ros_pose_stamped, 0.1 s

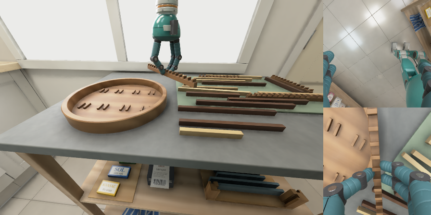R 431 -354 103, -1 0 -100, -27 -96 0, 7, tips 0 -13 145, 12 11 147, -12 12 146. L 320 403 313, 0 -1 -100, 0 -100 1, 126, tips 0 75 145, 12 -74 147, -12 -74 147. Base. Head -46 33. Camera 170 -64 194, 59 -61 -54, -72 -70 0
right_pose: {position: {x: 0.4307, y: -0.3540, z: 0.1030}, orientation: {x: 0.991, y: -0.136, z: -0.003, w: 0.001}}
right_gripper: {position: 0.0068}
right_thumb: {thumb_x: 0.0000, thumb_y: -0.0126, thumb_z: 0.1449}
right_index: {index_x: 0.0115, index_y: 0.0112, index_z: 0.1465}
right_middle: {middle_x: -0.0115, middle_y: 0.0115, middle_z: 0.1459}
left_pose: {position: {x: 0.3205, y: 0.4027, z: 0.3126}, orientation: {x: 1.000, y: 0.001, z: -0.001, w: 0.003}}
left_gripper: {position: 0.1261}
left_thumb: {thumb_x: 0.0000, thumb_y: 0.0751, thumb_z: 0.1454}
left_index: {index_x: 0.0115, index_y: -0.0741, index_z: 0.1465}
left_middle: {middle_x: -0.0115, middle_y: -0.0741, middle_z: 0.1465}
base: {forward: 0.0000, left: 0.0000, turn_left: 0.000}
head: {pan: -0.800, tilt: 0.567}

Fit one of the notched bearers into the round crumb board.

right_pose: {position: {x: 0.4669, y: -0.3035, z: 0.1030}, orientation: {x: 0.973, y: -0.231, z: 0.000, w: -0.002}}
right_gripper: {position: 0.0000}
right_thumb: {thumb_x: 0.0000, thumb_y: 0.0012, thumb_z: 0.1387}
right_index: {index_x: 0.0115, index_y: -0.0001, index_z: 0.1419}
right_middle: {middle_x: -0.0115, middle_y: 0.0022, middle_z: 0.1419}
left_pose: {position: {x: 0.3206, y: 0.4028, z: 0.3124}, orientation: {x: 1.000, y: 0.001, z: -0.001, w: 0.003}}
base: {forward: -0.0001, left: 0.0000, turn_left: 0.000}
head: {pan: -0.799, tilt: 0.567}
